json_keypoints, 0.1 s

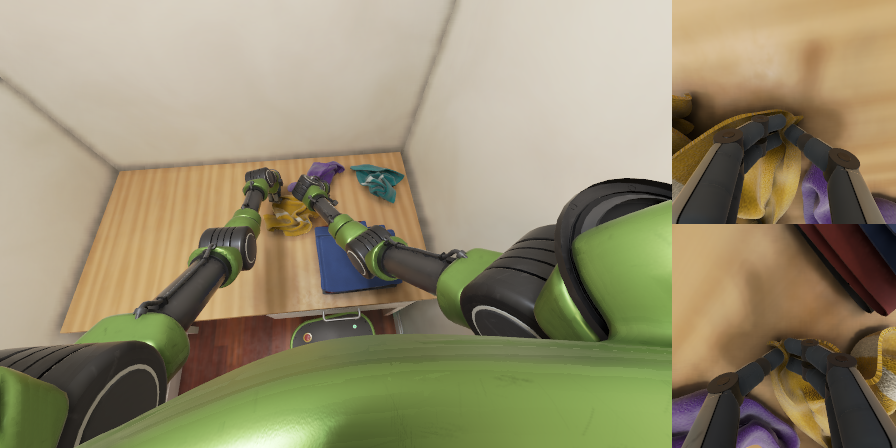R 614 -62 839, 0 0 -100, -68 73 0, 0, tips 0 -8 145, 12 8 146, -12 8 146. L 702 114 840, 0 1 -100, 94 -33 0, 0, tips 0 9 145, 12 -6 146, -12 -8 147. Base. Head -12 64. Camera 94 -13 1742, 43 -9 -90, -21 -98 0
{"right": {"points": [613.9, -62.1, 959.2, 620.9, -68.8, 839.2, 607.2, -54.2, 839.2], "thumb": [0.0, -8.4, 144.5], "index": [11.5, 8.2, 146.3], "middle": [-11.5, 7.7, 146.0]}, "left": {"points": [701.7, 113.2, 959.6, 711.5, 110.5, 839.6, 692.6, 117.1, 839.6], "thumb": [0.0, 8.9, 145.4], "index": [11.5, -6.4, 146.1], "middle": [-11.5, -7.9, 146.9]}, "base": [0.0, 0.0, 0.000], "head": [-0.211, 1.116]}

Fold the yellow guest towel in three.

{"right": {"points": [613.2, -62.4, 968.3, 620.1, -69.0, 848.2, 606.2, -54.6, 848.3], "thumb": [0.0, 19.6, 127.2], "index": [11.5, -14.8, 134.6], "middle": [-11.5, -14.8, 134.6]}, "left": {"points": [699.1, 114.2, 967.2, 708.7, 111.6, 847.2, 689.8, 118.2, 847.2], "thumb": [0.0, -20.5, 126.1], "index": [11.5, 16.8, 133.9], "middle": [-11.5, 17.3, 133.4]}, "base": [-0.1, 0.0, 0.000]}
